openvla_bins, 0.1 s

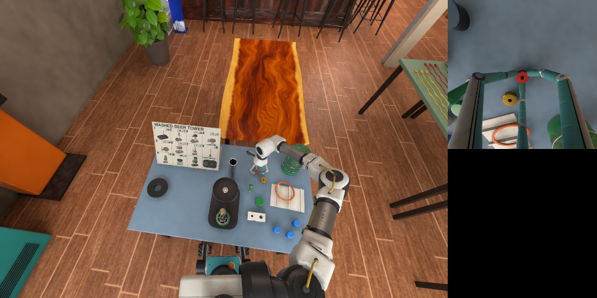R 214 146 1204, 0 53 85, 87 -42 26, 24, tips 0 -18 198, 16 9 199, -16 9 199. Base. Camera 1114, 0 -53 -85

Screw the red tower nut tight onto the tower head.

128 125 123 128 127 127 13 128 128 128 128 128 128 128 128 128 128 128 128
